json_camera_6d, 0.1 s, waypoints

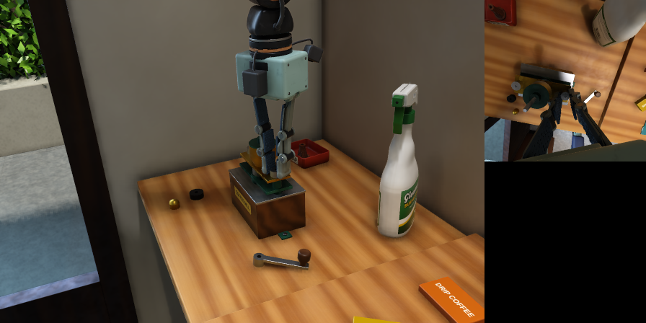R 56 2 770, 7 90 43, 74 24 -63, 18. Base. Camera 466, -7 -90 -43
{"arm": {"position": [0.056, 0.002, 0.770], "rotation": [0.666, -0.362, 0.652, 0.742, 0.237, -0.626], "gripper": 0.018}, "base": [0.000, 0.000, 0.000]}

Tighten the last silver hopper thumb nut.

{"arm": {"position": [0.056, 0.002, 0.770], "rotation": [0.660, -0.364, 0.657, 0.747, 0.230, -0.624], "gripper": 0.009}, "base": [0.000, 0.000, 0.000]}
